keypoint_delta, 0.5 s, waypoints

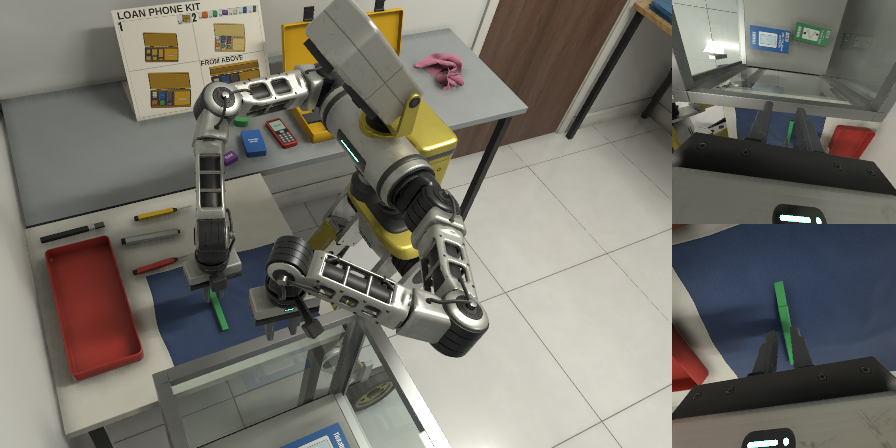R -127 1108 713, -1 100 0, 89 1 45, 19. L 23 919 526, 0 100 0, -94 0 -34, 32. Base. Camera 1152, 10 76 65, 99 -13 0

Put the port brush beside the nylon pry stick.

R413477552475493487447499517 L500500500 B500500500
